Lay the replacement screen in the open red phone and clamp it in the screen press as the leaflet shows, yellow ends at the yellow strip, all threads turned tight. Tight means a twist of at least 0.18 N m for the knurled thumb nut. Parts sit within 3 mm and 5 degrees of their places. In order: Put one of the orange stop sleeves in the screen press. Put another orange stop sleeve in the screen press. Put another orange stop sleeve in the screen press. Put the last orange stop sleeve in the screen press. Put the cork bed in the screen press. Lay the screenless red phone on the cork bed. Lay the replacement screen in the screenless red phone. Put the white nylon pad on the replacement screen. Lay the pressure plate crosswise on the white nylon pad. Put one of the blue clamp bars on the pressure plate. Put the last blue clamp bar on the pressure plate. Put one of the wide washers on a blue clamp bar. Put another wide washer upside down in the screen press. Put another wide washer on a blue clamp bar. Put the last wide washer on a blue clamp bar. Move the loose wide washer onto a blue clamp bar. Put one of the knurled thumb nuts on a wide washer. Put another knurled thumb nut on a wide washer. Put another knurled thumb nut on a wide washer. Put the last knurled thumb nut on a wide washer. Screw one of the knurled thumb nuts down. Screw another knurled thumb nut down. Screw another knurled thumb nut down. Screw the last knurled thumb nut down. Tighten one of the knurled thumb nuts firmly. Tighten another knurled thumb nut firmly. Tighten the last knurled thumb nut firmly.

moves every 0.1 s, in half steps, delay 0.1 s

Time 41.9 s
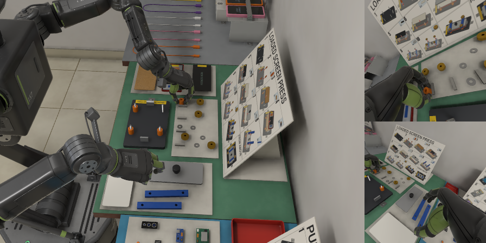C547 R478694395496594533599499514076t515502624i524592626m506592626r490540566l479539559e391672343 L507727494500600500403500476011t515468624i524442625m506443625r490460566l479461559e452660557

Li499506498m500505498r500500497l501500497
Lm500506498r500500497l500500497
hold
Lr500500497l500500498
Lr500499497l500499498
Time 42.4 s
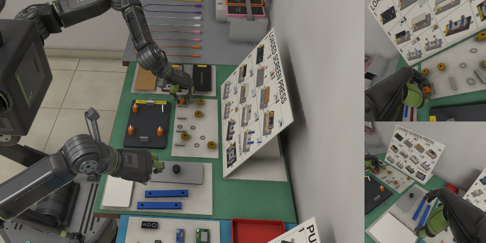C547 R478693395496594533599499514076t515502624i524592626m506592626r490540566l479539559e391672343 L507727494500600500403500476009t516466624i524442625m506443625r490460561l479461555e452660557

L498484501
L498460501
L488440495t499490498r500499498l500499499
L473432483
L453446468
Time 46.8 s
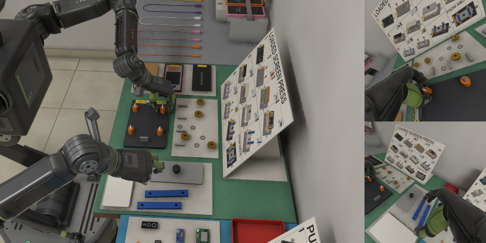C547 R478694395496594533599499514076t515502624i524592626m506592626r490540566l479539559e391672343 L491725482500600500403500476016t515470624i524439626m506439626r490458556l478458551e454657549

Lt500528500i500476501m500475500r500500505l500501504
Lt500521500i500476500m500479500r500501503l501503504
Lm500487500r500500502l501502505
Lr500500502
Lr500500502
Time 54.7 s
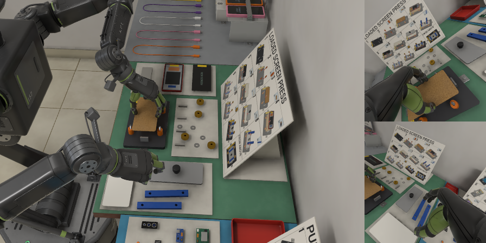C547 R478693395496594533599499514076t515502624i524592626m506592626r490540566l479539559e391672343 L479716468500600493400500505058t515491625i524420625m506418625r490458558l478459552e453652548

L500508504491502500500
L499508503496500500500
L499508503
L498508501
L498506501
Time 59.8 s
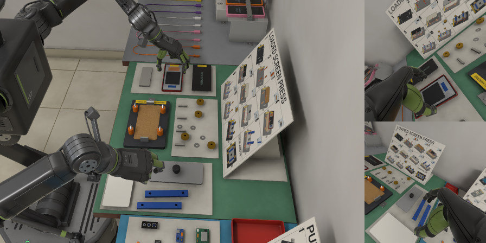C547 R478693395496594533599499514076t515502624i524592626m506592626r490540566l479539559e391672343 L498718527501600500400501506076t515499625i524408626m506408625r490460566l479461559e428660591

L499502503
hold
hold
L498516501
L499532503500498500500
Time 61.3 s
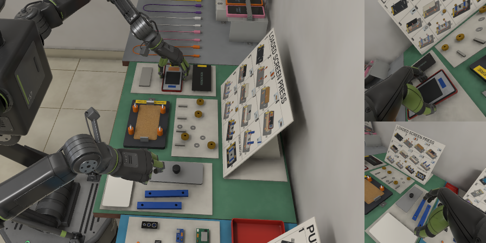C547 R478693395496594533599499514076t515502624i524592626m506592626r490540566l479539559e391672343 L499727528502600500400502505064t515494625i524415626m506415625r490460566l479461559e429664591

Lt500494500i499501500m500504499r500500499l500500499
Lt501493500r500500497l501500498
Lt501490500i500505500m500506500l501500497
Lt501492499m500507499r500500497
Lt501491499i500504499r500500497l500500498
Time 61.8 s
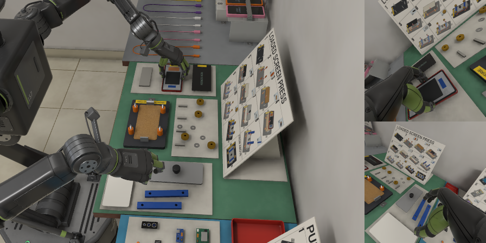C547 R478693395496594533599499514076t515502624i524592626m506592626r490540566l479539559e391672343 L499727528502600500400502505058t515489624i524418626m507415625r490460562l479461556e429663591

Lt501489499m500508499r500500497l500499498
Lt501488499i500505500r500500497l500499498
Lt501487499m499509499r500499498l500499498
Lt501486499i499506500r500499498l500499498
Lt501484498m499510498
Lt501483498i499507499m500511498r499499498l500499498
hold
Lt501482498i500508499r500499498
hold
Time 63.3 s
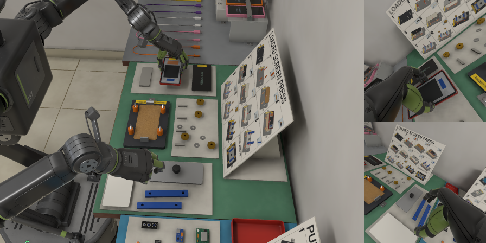C547 R478693395496594533599499514076t515502624i524592626m506592626r490540566l479539559e391672343 L497715524502600500400502505057t514489624i524418625m507415625r490457556l478459551e429660590

L465484401e548466442
L464496395
L464498395
L461498394501500502500
L460498396e547480406
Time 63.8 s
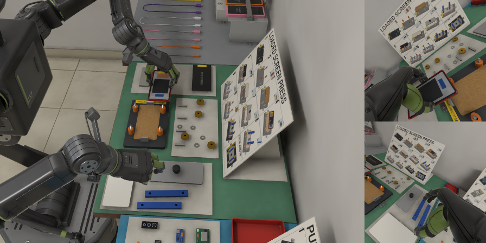C547 R478694395496594533599500514076t515502624i524592626m506592626r490540566l479539559e391672343 L487712493501600501400501505057t514489624i524418625m507415625r490457556l478459551e445652569

L463498397e539478404
L466498403e533486405
L472502422e525496423
L478506446e516502441
L489504474e507500471
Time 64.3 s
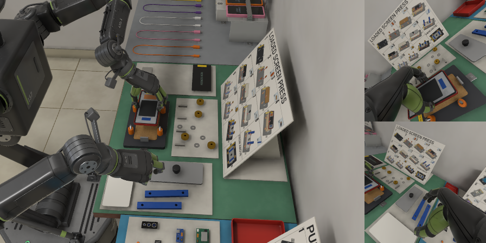C547 R478694395496594534599499514076t515502624i524592626m506592626r490540566l479539559e391672343 L479712470501600501400501505057t514489624i524418625m507415625r490457556l478459551e452649549

L494500494
hold
hold
L499498503
L498502501496500500500
L498506501494498501500
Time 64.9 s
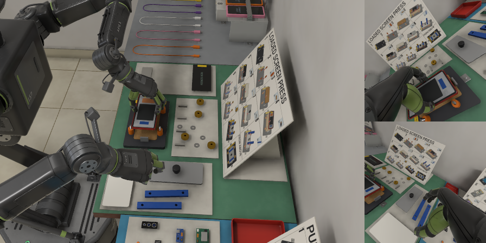C547 R478693395496594533599499514076t515502624i524592626m506592626r490540566l479539559e391672343 L478713468501600500400501505057t514489624i524418625m507415625r490457556l478459551e453649545

L498508501493498499500
L498508501493498499500
L498508501493498499500
L499508503493498499500
L499508503
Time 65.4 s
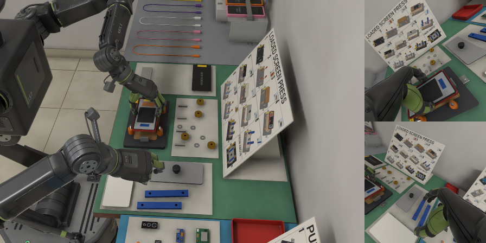C547 R478693395496594533599499514076t515502624i524592626m506592626r490540566l479539559e391672343 L478716467501600494400501503057t514489624i524418625m507415625r490457556l478459551e453652547

L498508501
L498508501
L498508501
L497506504
L497506504
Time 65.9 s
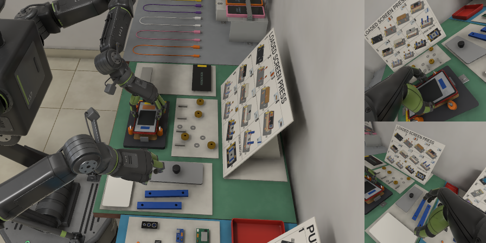C547 R478694395496594533599499514076t515502624i524592626m506592626r490540566l479539559e391672343 L478719467501600492400501502057t514489624i524418625m507415625r490457556l478459551e454654547

L499508503
L498508501
L497504504
L498500505
L498502505504500500500
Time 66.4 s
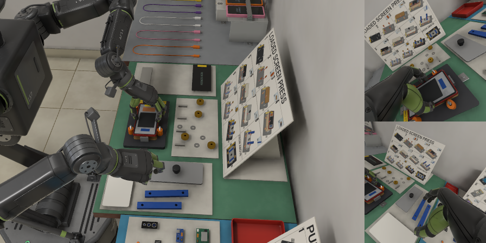C547 R478694395496594533599499514076t515502624i524592626m506592626r490540566l479539559e391672343 L478721467501600492400501502057t514489624i524418625m507415625r490457556l478459551e454655547

L498504501511500499500
L499506498512500498500
L499506498511500499500
L497502499507500501500
hold
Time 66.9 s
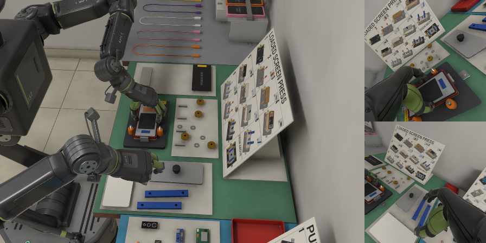C547 R478694395496594533599499514076t515502624i524592626m506592626r490540566l479539559e391672343 L478723467502600500400502503057t514489624i524418625m507415625r490457556l478459551e455655543

L499498503
L499498503
Lt502482498i499507500
Lt502488499i499503500m499507499r500501502l500500501
Lt501500500i500495500m499499500r500501504l501501504
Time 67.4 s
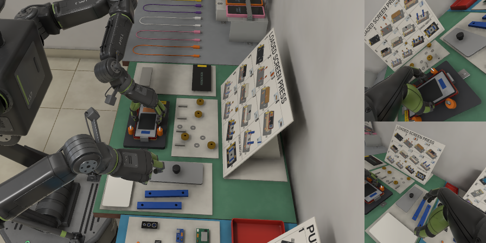C547 R478693395496594533599499514076t515502624i524592626m506592626r490540566l479539559e391672343 L478724467501600502400501503057t514489624i524418625m507415625r490457556l478459551e455655542

Lt501509500i500490500m500493500r501503507l500501505
Lt500510500i500489500m500492500r500502507l500501503
Lt500510500i500494500r500501505l500500502
Lt500504500r500500502l500500502
Lr500500502
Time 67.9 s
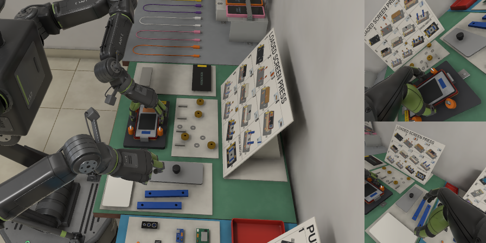C547 R478693395496594533599499514076t515502624i524592626m506592626r490540566l479539559e391672343 L478724467501600502400501503077t515500625i523408626m506407625r490460565l478460557e455655542

Lt500499500
Ll501500501
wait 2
L498494501l500501501
L498476501
L500454504e491472509
L509446518e486466521
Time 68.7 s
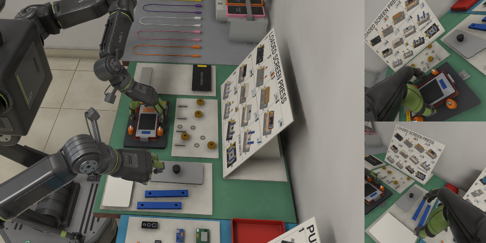C547 R478694395496594533599500514076t515502624i524592626m506592626r490540566l479539559e391672343 L478720467501600502400501503076t515499625i524408626m506407625r490460567l478461559e455654542

L522450533
L546470561
L566490585498502501500
L574500596
L574500596e473516573
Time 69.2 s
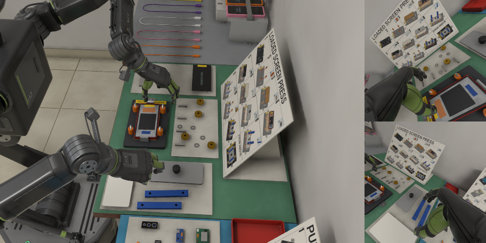C547 R478693395496594533599499514076t515502624i524592626m506592626r490540566l479539559e391672343 L490712483501600501400501503076t515499625i524408626m506407625r490460567l478461559e450651556

L573500595499502498500e472512563
L573500595e475516554
L572500595e477518546
L574502596499500498500e482518535
L574502596e486520528
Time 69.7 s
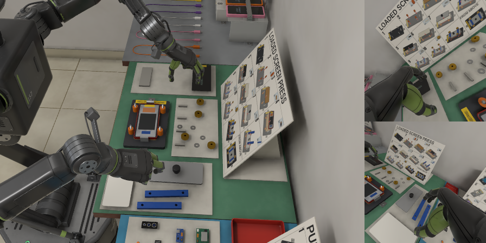C547 R478694395496594533599499514076t515502624i524592626m506592626r490540566l479539559e390672343 L514713512501600501400501505076t515499625i524408626m506407625r490460567l478461559e443656574

L569504590499502498500e492518518
L549520567
L528534539499500498500
L511524517
hold
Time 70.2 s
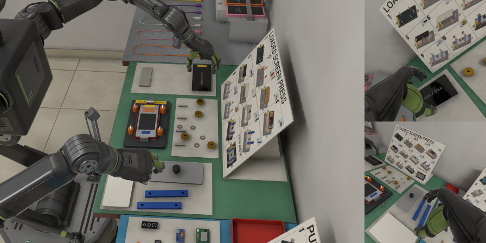C547 R478693395496594533599499514076t515502624i524592626m506592626r490540566l479539559e390672343 L526719527501600500400501505076t515499625i524408626m506407625r490460567l478461559e442661577

hold
hold
hold
L498500501
L498510501t500498500m500501500
L499526503t501492501i500504501m500504500r500499498l501500499
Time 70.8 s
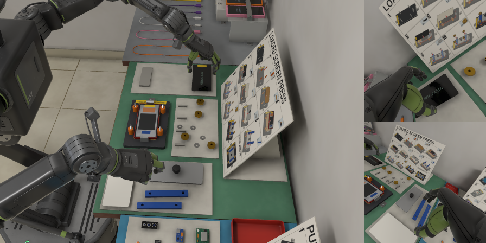C547 R478693395496594533599499514076t515502624i524592626m506592626r490540566l479539559e390672343 L526719527502600500400502505076t515499625i524408626m506407625r490460567l478461559e442662577

L499534503t500497500i500501500m500502500r500499499l501500500
L498530501500500500500t500491500i500505500m500505500r500499498l500500499
L498520501t500501500i500498500m500501500r500500501l500500501
Lt500504500i500499500m500499500
hold
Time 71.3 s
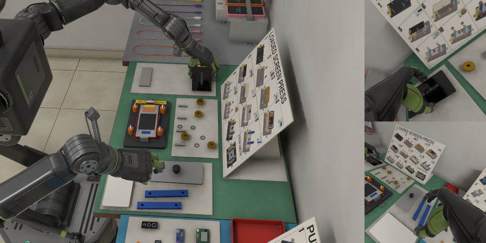C547 R478693395496594533599500514076t515502624i524592626m506592626r490540566l479539559e391672343 L526727527501600500400501505065t515491625i524411626m506412625r490459565l479461559e442665577

Lt500505499
Lt500502499
Lt500491500i500509500m500512500
Lt500488500
Lt500488500i500509500m500512500
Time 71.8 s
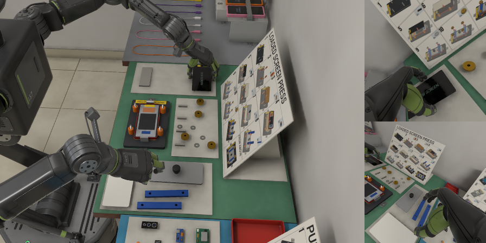C547 R478693395496594533599499514076t515502624i524592626m506592626r490540566l479539559e391672343 L526727527501600500400501505069t515496624i524412626m506412626r490460566l479461560e442665577

Lt500498500i500498500m500501500
Lt500496500i500498500m500502499r500500498l500500498
Lt501492500i500500499m500504499r500500497
Lm500504499l501500497
Lr500500497
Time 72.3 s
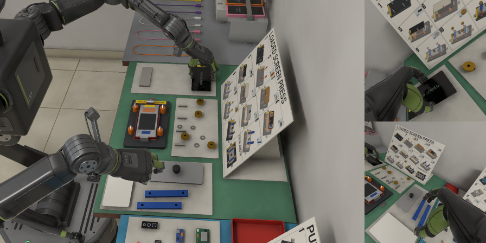C547 R478693395496594533599499514076t515502624i524592626m506592626r490540566l479539559e391672343 L526726527501600500400501505056t515489625i524417626m506418626r490460565l479461558e442665577

Lr500500497l501499498
Lr500500497l500500498
Lr500500497l500500498
L498486501l500500498
L498458501r500499497l500499498
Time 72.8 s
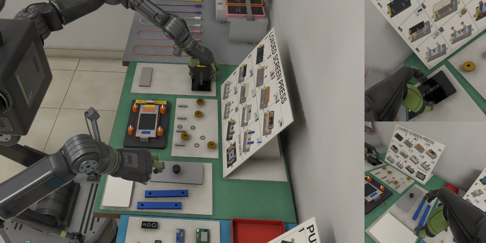C547 R478693395496594533599499514076t515502624i524592626m506592626r490540566l479539559e391672343 L526726527501600500400501505055t515488625i523418625m506418626r490460560l479460554e442665577

L488436486e496468497
L465436460500500500500t500494499r500499498l500499498
L445454436
L436478423r499499498
L433494418e514482475
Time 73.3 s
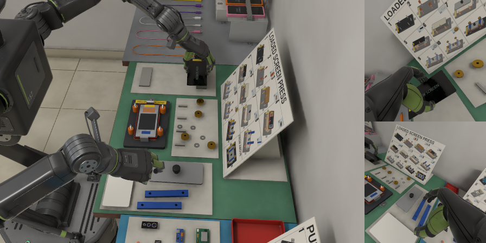C547 R478693395496594533599499514076t515502624i524592626m506592626r490540566l479539559e390672343 L519714519501600500400501505055t516487625i523418625m506417626r490459557l478459552e441658576

L431500417e517480468
L430498415499498503500e520482462
L430498415e523484454
L430498415
L430498415
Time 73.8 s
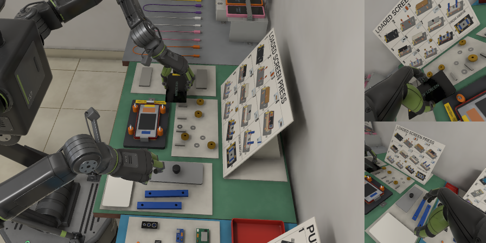C547 R478694395496594533599500514076t515502624i524592626m506592626r490540566l479539559e391672343 L499713493501600500400501504055t516488624i523418625m506417626r490458556l478459551e447653564

L431498417
L431498419e522484427
L440502430501500502500e518484427
L456506447
L471508468
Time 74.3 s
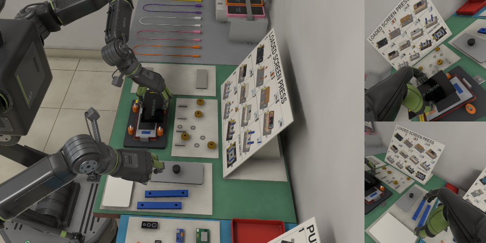C547 R478693395496594533599499514076t515502624i524592626m506592626r490540566l479539559e391672343 L482713472500600500400500504055t516488624i523418625m506417626r490458556l478459551e452650549

L488502490
L496498500
hold
hold
L498500501
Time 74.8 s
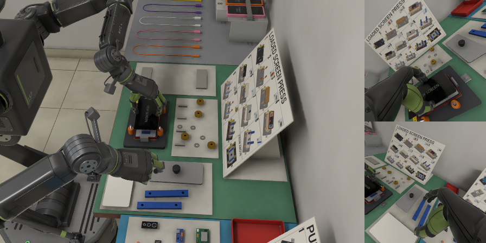C547 R478693395496594533599499514076t515502624i524592626m506592626r490540566l479539559e391672343 L478715468500600500400500504055t516488624i523418625m506417626r490458556l478459551e453650544

L498506501
L499508503
L498508501
L498510501497500499500
L498510501
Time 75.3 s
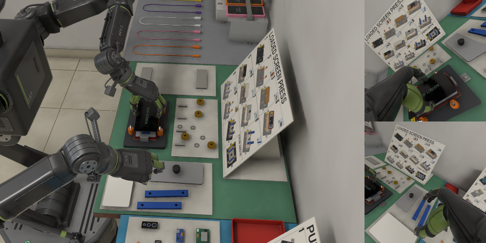C547 R478693395496594533599499514076t515502624i524592626m506592626r490540566l479539559e391672343 L478717467500600500400500504055t516488624i523418625m506417626r490458556l478459551e454651544

L497508504
L496508502
L498510501497500499500
L498510501
L496508502
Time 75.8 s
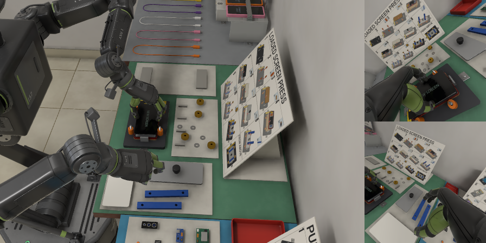C547 R478694395496594533599499514076t515502624i524592626m506592626r490540566l479539559e391672343 L478721467500600498400500504055t516488624i523418625m506417626r490458556l478459551e454654545

L498508501
L498508501499502498500
L498504501
L497502504
hold
